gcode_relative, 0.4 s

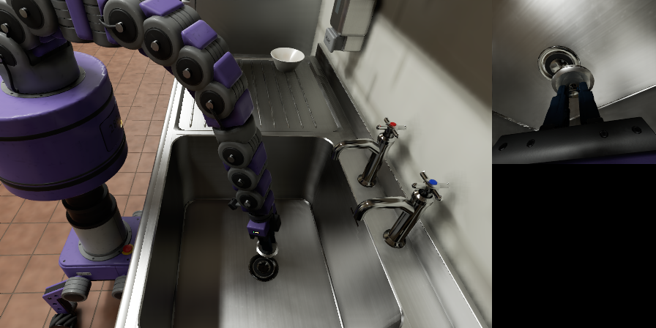R 595 -228 708, 25 -11 -96, 41 91 0, 19. Base. Camera 461 -706 1472, 8 73 -68, 100 -6 5

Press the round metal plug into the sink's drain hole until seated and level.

G91 G1 X-4.7 Y-25.5 Z-51.5 A0.0 B0.0 C-0.7 S0.2
